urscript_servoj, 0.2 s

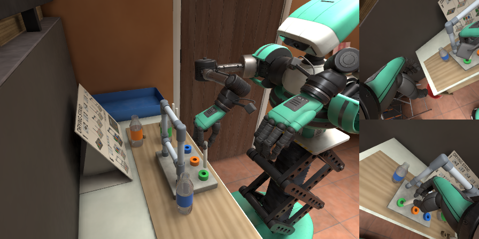R joints 95 21 -80 106 52 -96 82, 497 33 185, -1 -1 -100, 100 -4 -1, 3, tips 16 35 124, 23 53 125, 4 53 126, -10 43 56, -22 42 51. L joints 151 76 -113 127 89 -80 48, 439 249 318, 0 0 -100, -100 4 0, 60, tips 15 -9 124, 21 -84 126, 4 -84 126, -13 -85 122, -27 -87 109. Torso joints 225. Camera 812 553 639, -33 -79 -51, -92 38 1
servoj([1.6520, 0.3588, -1.3960, 1.8483, 0.9129, -1.6819, 1.4271]) # right
rq_move(248) # right
set_thumb([0.016, 0.035, 0.124]) # right
set_index([0.023, 0.053, 0.125]) # right
set_middle([0.004, 0.053, 0.126]) # right
set_ring([-0.010, 0.043, 0.056]) # right
set_little([-0.022, 0.042, 0.051]) # right
servoj([2.6430, 1.3215, -1.9773, 2.2091, 1.5601, -1.4028, 0.8411]) # left
rq_move(97) # left
set_thumb([0.015, -0.009, 0.124]) # left
set_index([0.021, -0.084, 0.126]) # left
set_middle([0.004, -0.084, 0.126]) # left
set_ring([-0.013, -0.085, 0.122]) # left
set_little([-0.027, -0.087, 0.109]) # left
set_torso([0.225])

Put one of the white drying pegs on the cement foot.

servoj([1.6331, 0.3393, -1.4119, 1.8333, 0.8850, -1.6647, 1.4408]) # right
rq_move(255) # right
set_thumb([0.014, 0.058, 0.115]) # right
set_index([0.021, 0.042, 0.121]) # right
set_middle([0.005, 0.039, 0.118]) # right
set_ring([-0.011, 0.043, 0.056]) # right
servoj([2.6433, 1.3200, -1.9768, 2.2094, 1.5611, -1.4026, 0.8429]) # left
set_thumb([0.015, -0.010, 0.124]) # left
set_little([-0.028, -0.087, 0.109]) # left
